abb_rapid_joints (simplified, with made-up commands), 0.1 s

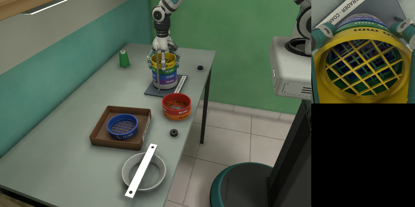R joints 10 43 92 0 44 -9, 633 -105 132, 0 0 -100, 100 -3 0, 121, tips 0 -71 147, 66 -22 147, 41 54 147, -40 54 147, -65 -22 147. Torso joints 866. Camera 317 868 671, 29 -74 -61, -95 -32 -6
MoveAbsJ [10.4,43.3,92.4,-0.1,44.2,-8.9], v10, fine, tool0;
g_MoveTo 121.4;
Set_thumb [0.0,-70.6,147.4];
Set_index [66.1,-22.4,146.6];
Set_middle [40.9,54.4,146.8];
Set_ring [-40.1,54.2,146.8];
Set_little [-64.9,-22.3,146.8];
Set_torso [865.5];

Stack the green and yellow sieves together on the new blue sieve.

MoveAbsJ [10.4,43.4,92.9,-0.1,43.5,-9.0], v30, fine, tool0;
g_MoveTo 106.9;
Set_thumb [0.0,-44.6,145.4];
Set_index [22.0,-9.8,139.7];
Set_middle [16.4,19.0,139.8];
Set_ring [-15.0,20.5,139.8];
Set_little [-22.9,-9.3,139.8];
